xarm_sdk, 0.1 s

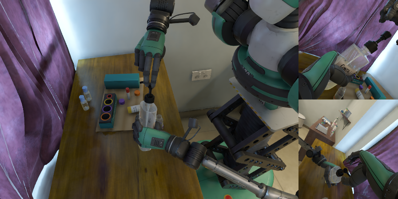R 434 -27 1114, 24 27 -93, 45 82 35, 52, tips 15 13 124, 24 80 125, 6 80 125, -10 40 66, -21 39 60. L 486 -25 950, 13 -97 -22, -95 -6 -31, 11, tips 16 -24 123, 21 -54 125, 5 -45 121, -13 -48 122, -28 -63 109. Base. Camera 548 428 1508, -15 -68 -72, -96 27 -6
right.set_servo_cartesian([433.7, -26.6, 1114.1, 159.2, 4.0, 149.8])
right.set_gripper_position(460)
right.move_thumb(14.7, 13.2, 123.9)
right.move_index(24.1, 80.1, 125.3)
right.move_middle(6.2, 80.2, 125.4)
right.move_ring(-9.6, 39.8, 66.0)
right.move_little(-21.0, 38.8, 59.7)
left.set_servo_cartesian([486.4, -25.3, 949.5, -124.9, -67.5, -139.5])
left.set_gripper_position(94)
left.move_thumb(16.1, -23.6, 123.0)
left.move_index(21.2, -53.8, 125.0)
left.move_middle(5.1, -44.6, 121.2)
left.move_ring(-12.8, -47.9, 121.7)
left.move_little(-27.6, -62.7, 108.5)
base.move(0.0, 0.0, 0.0)

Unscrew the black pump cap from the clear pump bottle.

right.set_servo_cartesian([433.0, -26.6, 1113.8, 158.5, -0.9, 136.3])
right.set_gripper_position(463)
right.move_thumb(14.6, 13.3, 123.9)
right.move_middle(6.3, 79.8, 125.3)
right.move_ring(-9.7, 40.1, 65.2)
right.move_little(-20.8, 38.7, 59.7)
left.set_servo_cartesian([489.4, -25.2, 951.5, -121.3, -67.4, -139.8])
left.set_gripper_position(0)
left.move_thumb(17.2, -40.7, 120.0)
left.move_index(20.2, -39.8, 119.0)
left.move_middle(5.1, -40.6, 118.2)
left.move_ring(-11.6, -44.9, 121.0)
left.move_little(-26.9, -62.7, 108.5)
base.move(0.0, 0.1, 0.0)
